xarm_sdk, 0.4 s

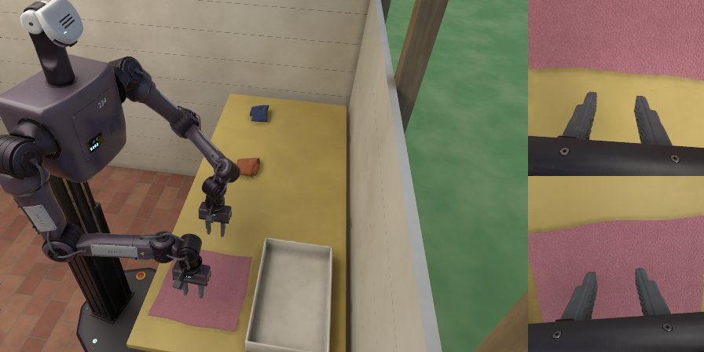R 460 -129 106, 2 -10 -99, -99 -16 0, 42. L 418 127 106, 2 -10 -99, -99 -16 0, 41. Base. Camera 893 -729 1280, -24 70 -68, 94 35 3
right.set_servo_cartesian([460.2, -129.5, 106.0, -179.8, -5.7, -80.8])
right.set_gripper_position(321)
left.set_servo_cartesian([418.3, 127.1, 105.7, -179.9, -5.8, -80.8])
left.set_gripper_position(320)
base.move(0.0, 0.0, 0.0)

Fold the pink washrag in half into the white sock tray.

right.set_servo_cartesian([463.7, -162.6, 42.3, -179.9, -5.8, -79.9])
left.set_servo_cartesian([415.5, 100.2, 42.2, -180.1, -5.7, -79.9])
